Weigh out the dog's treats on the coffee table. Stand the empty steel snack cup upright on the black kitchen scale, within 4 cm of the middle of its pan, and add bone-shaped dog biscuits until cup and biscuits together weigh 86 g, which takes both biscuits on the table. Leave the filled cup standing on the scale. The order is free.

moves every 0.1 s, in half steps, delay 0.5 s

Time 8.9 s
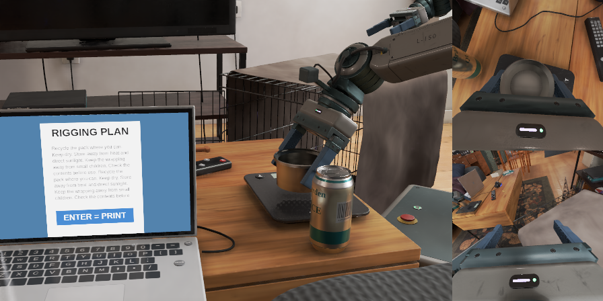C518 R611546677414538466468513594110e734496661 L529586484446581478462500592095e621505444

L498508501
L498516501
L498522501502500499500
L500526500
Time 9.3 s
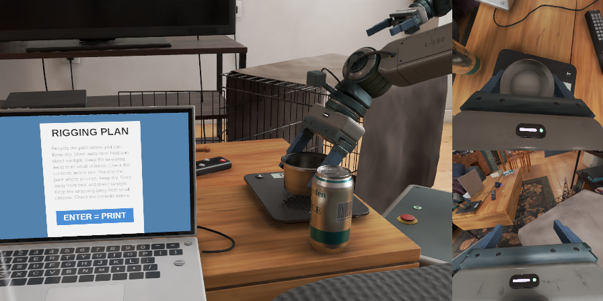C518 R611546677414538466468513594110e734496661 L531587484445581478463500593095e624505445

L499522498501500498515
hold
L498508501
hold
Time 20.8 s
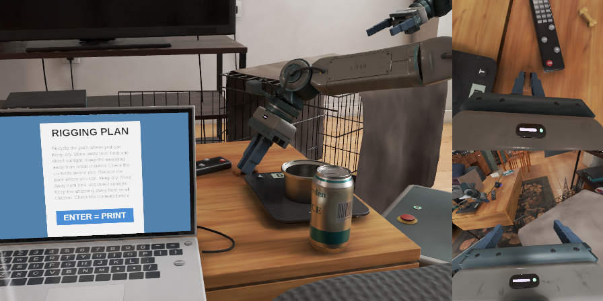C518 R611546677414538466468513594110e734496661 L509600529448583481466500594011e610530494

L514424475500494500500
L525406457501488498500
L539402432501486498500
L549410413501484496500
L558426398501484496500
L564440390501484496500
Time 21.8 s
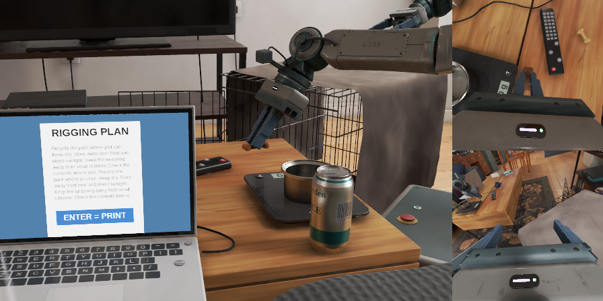C518 R611546677414538466468513594110e734496661 L516580517450584478458499591011e615524475

L543528421501490498500
L531530443501492498500
L518524468
hold
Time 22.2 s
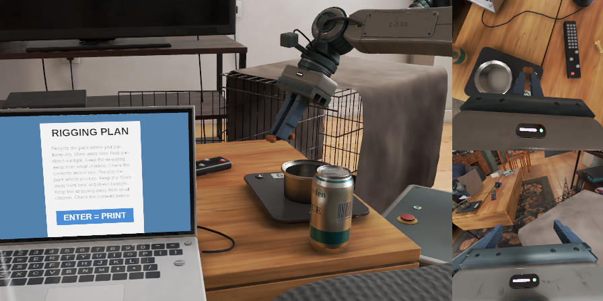C518 R611546677414538466468513594110e734496661 L525573501453585475451500587011e617515457

hold
hold
hold
L497526497
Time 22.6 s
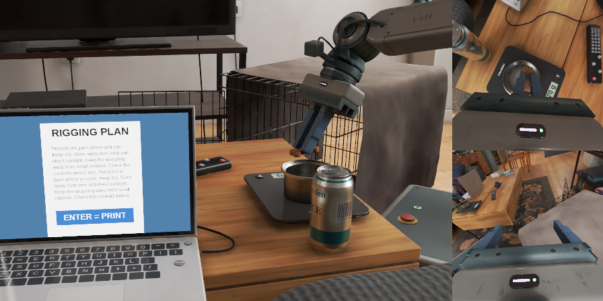C518 R611546677414538466468513594110e734496661 L534576486456586472446499584011e619503442

L496548495498498501500
L496568495
L497574497
L498566499
L500552500500500500514
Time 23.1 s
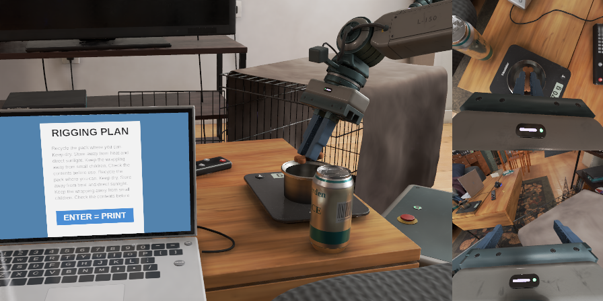C518 R611546677414538466468513594110e734496661 L535577485457586472445500584011e620503442

L500534500502500499508
hold
hold
hold
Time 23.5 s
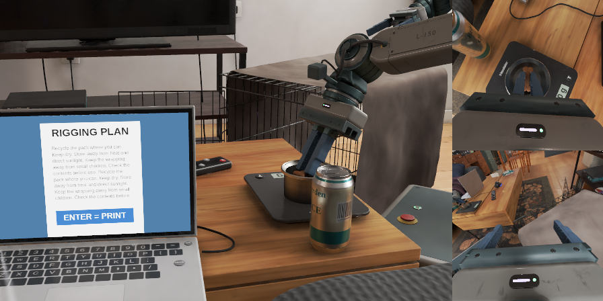C518 R611546677414538466468513594110e734496661 L534587485457585471444500583011e622508449

hold
hold
hold
L498478501
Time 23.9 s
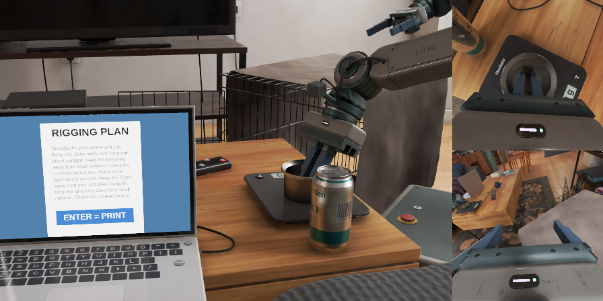C518 R611546677414538466468513594110e734496661 L535592485457585471444500583019e623509451

L496450501498498501500
L486414510498496501500
L473396522497492503519
L448404549497490503500
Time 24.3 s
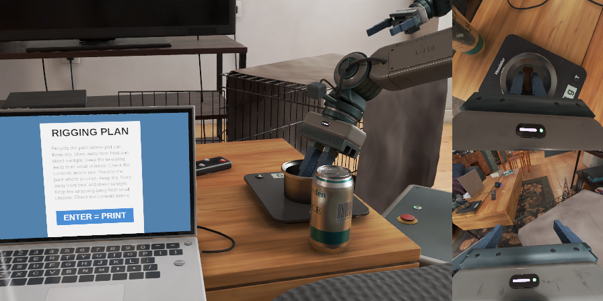C518 R611546677414538466468513594110e734496661 L535592485457586471444500583019e623509451

L423426573497488503500
L402454591497488503500
L394476600497488503500
L391490605497490503500
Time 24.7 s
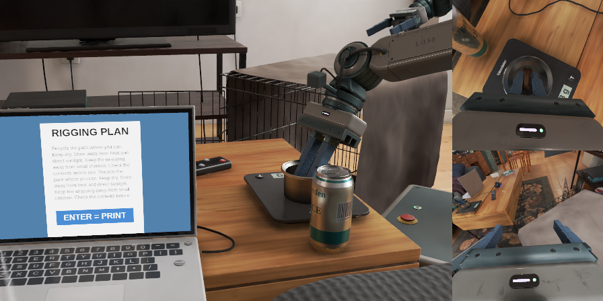C518 R611546677414538466468513594110e734496661 L534583485457585470443500582019e620507446

L389496605497490503500
L390500607497490503500
L390500607497490505500
L390502607497488505500
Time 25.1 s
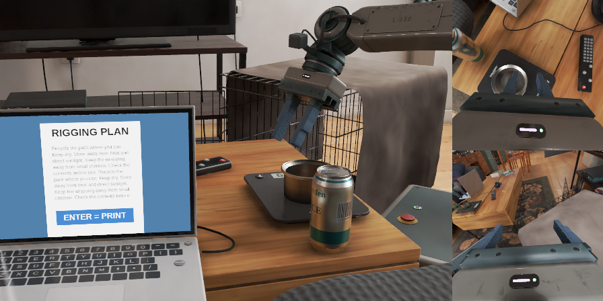C518 R611546677414538466468513594110e734496661 L522572496457584466438500579038e611517459

L389504605497488505500
L389514604497490503500
L389524604497490503500
L389538599497490503500
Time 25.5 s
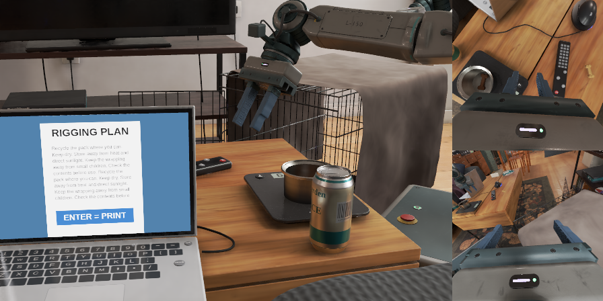C518 R611546677414538466468513594110e734496661 L505571513458582462434501575038e599527485

L392550594497490503500
L399560584497490503500
L411566574497492503500
L431560556499494502500
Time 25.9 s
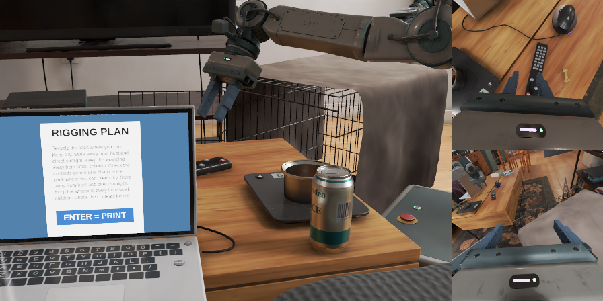C518 R611546677414538466468513594110e734496661 L488571530459581458429501571038e584528508

L449550540499496502500
L471534521
hold
hold
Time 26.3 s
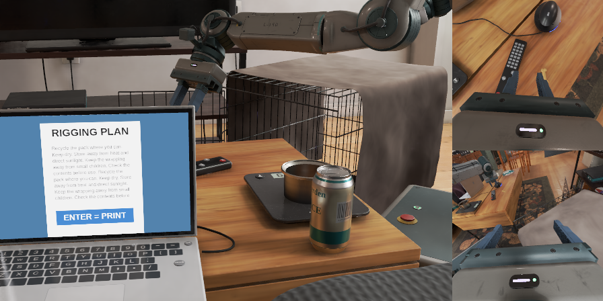C518 R611546677414538466468513594110e735495661 L471579544460579453425501566038e567522527

L496506501
hold
hold
L490526493
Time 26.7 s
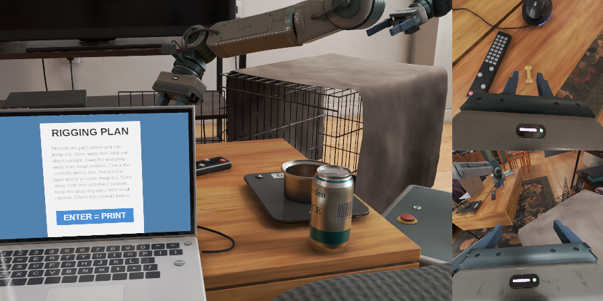C518 R611546677414538466468513594110e735495661 L463585550460578451423501564038e558516535

L483546486502498501500
L479566479
L475572478
L478566481
L481554487
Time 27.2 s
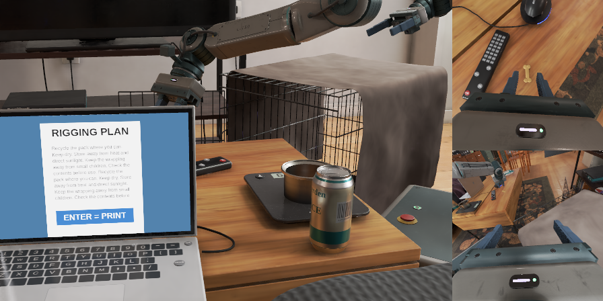C518 R611546677414538466468513594110e735495661 L463586551460578452424501564038e558515535

L488536493
hold
hold
L494508502502500499469
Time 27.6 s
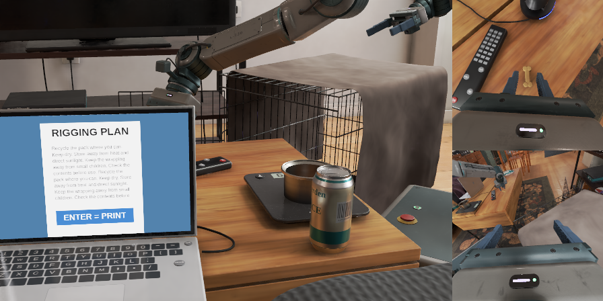C518 R611546677414538466468513594110e735495661 L460596547460578452423500564038e550510538

hold
hold
hold
L494508502
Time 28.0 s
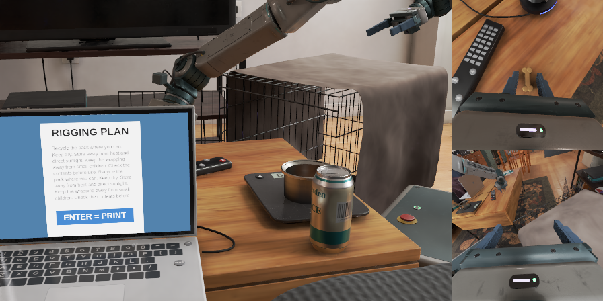C518 R611546677414538466468513594110e735495661 L459600546460578452423499564038e545505540

hold
hold
hold
hold
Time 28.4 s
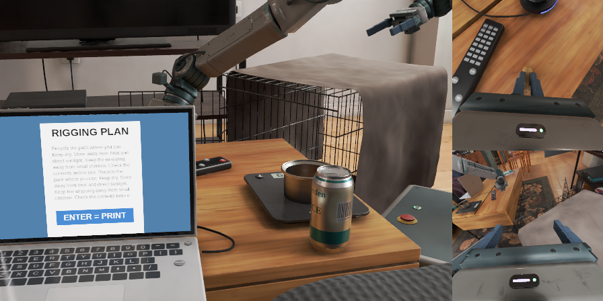C518 R611546677414538466468513594110e735495661 L459600546460579453423499564011e545505540

hold
L495510504
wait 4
L501486498
L508462491499502498500
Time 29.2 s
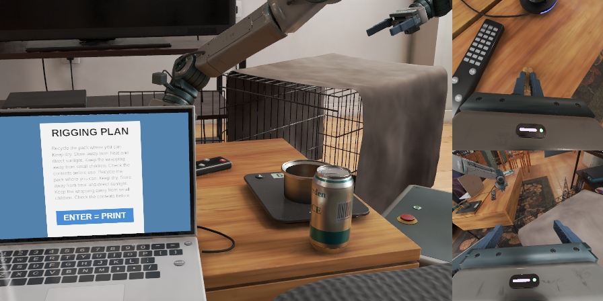C518 R611546677414538466468513594110e735495661 L459600546460578453423499564011e545505540

L523436479499506498500
L538422466501510498500
L559420452501512498500
L575426436503514497500
L591440425503514497500
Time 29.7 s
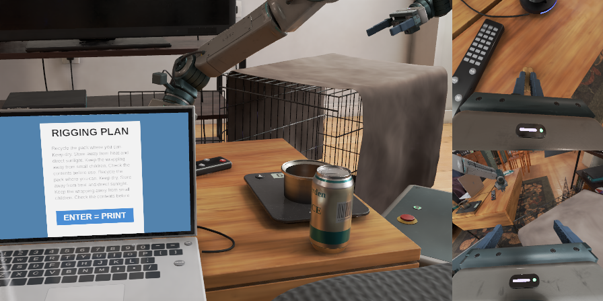C518 R611546677414538466468513594110e735495661 L459599546460578453423499564011e549509538

L601452416503516495500
L606464413501516496500
L609472410501516496500
L609476410501514496500
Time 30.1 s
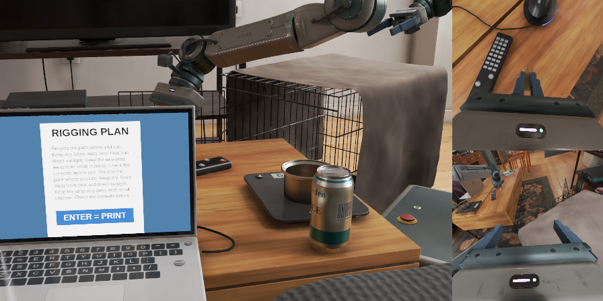C518 R611546677414538466468513594110e735495661 L465587541459579455426499567011e566522523

L609476410503514495500
L609478410503516495500
L611480409503516495500
L611484409503516495500
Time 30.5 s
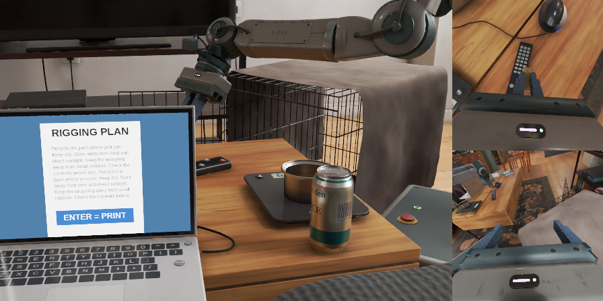C518 R611546677414538466468513594110e735496661 L481578529456581461432499574011e583528503

L611490409502516493500
L610500412502516493500
L610510412502516493500
L604520415503514495500
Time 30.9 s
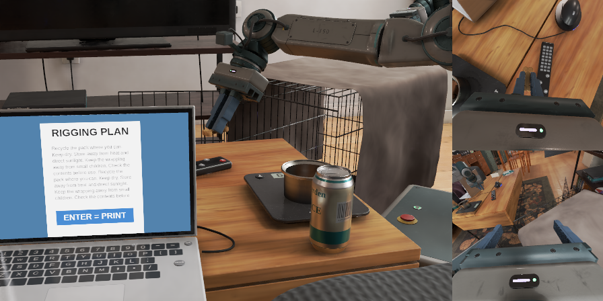C518 R611546677414538466468513594110e734496661 L498574515455582465438500579011e598526480

L594528422503512495500
L577530436501510496500
L559530452501508496500
L539522468501506498500
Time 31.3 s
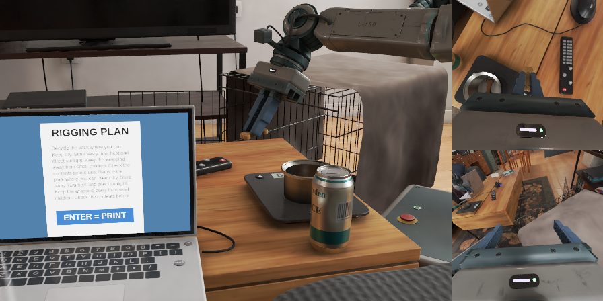C518 R611546677414538466468513594110e734496661 L516572500454584470446500584011e610515457

L520514482
hold
hold
hold
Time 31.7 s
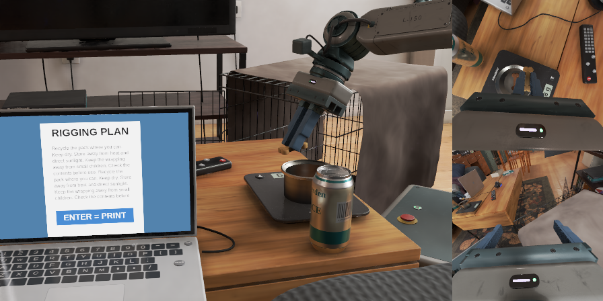C518 R611546677414538466468513594110e734496661 L531576488455585474451500587011e618503443

hold
hold
hold
hold
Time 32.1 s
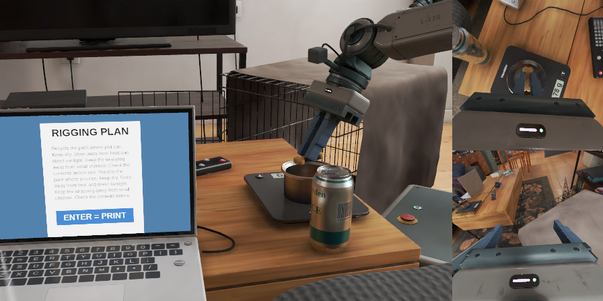C518 R611546677414538466468513594110e734496661 L535578485454586476453500588011e620501440

hold
L498520499
L495538497
L495552497
L495556497
L498552499
L499544498
L500528500
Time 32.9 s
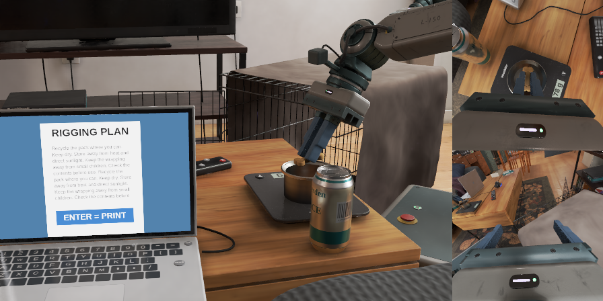C518 R611546677414538466468513594110e734496661 L535580485455586476453500588011e620502441

hold
hold
hold
L498504501500500500514
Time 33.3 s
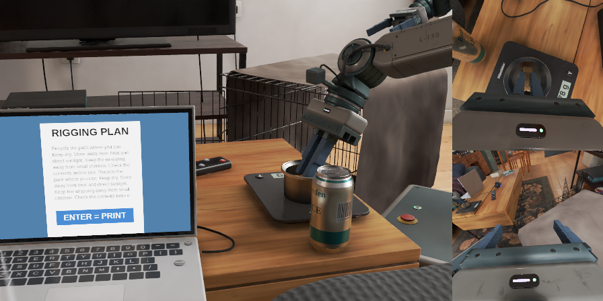C518 R611546677414538466468513594110e734496661 L534588485455586476453500588011e622506446

L498504501500500500508
hold
hold
hold
hold
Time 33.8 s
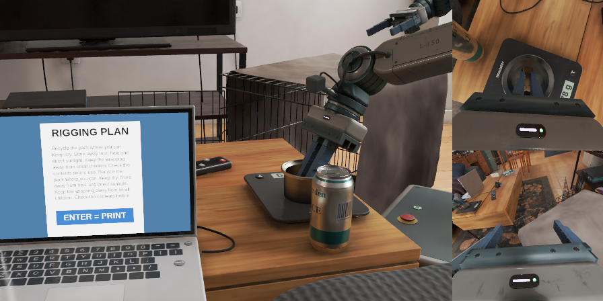C518 R611546677414538466468513594110e734496661 L534589485455586476453500588011e623507447

L499500498
L498482499
L499458498500500500540
L502426499500500500540
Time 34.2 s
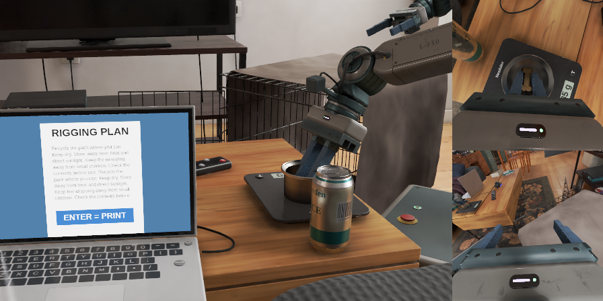C518 R611546677414538466468513594110e734496661 L534589485454586476453500588019e623507447

L510400499498500501540
L527388500499500502540
L545386504497502505540
L557398504497502505540
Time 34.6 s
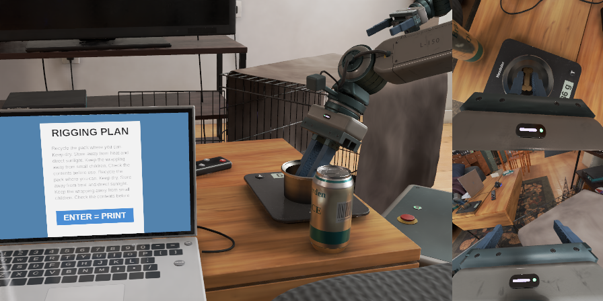C518 R611546677414538466468513594110e734496661 L534587485454586476453500588019e622505446

L561412503497500505532
L553434503497500505500
L542454500
L525474501
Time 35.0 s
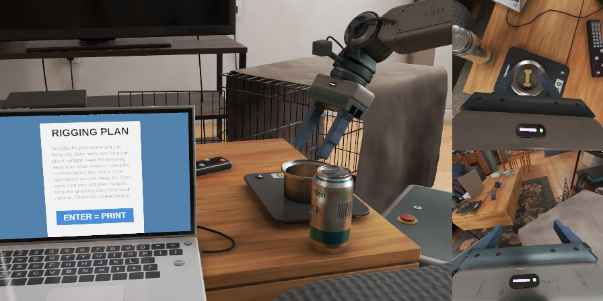C518 R611546677414538466468513594110e734496661 L538570485453585475453500588078e620495435

hold
L502498499
hold
hold
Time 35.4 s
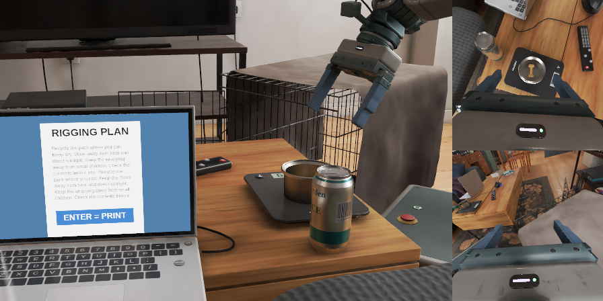C518 R611546677414538466468513594110e734496661 L546558486451583474454500589110e622488430

hold
hold
hold
hold
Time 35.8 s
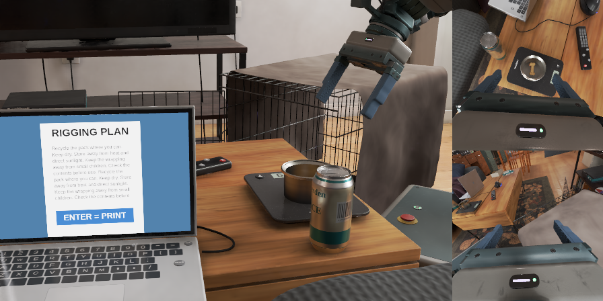C518 R611546677414538466468513594110e734496661 L549556486450583474454500589110e624486429

hold
hold
hold
hold
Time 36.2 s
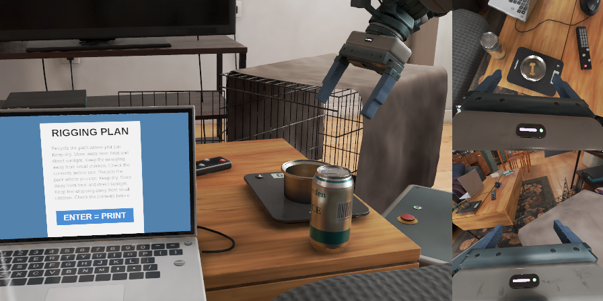C518 R611546677414538466468513594110e734496661 L549556486450583474454500589110e624486429

hold
hold
hold
hold
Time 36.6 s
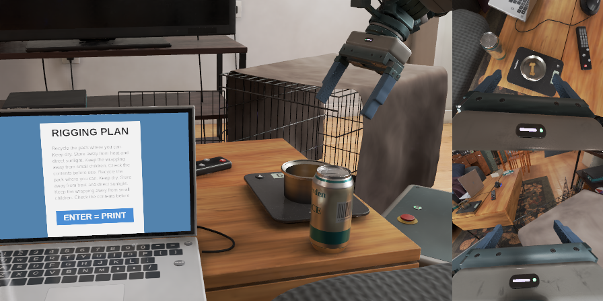C518 R611546677414538466468513594110e734496661 L549556486450583474454500589110e624486429

done
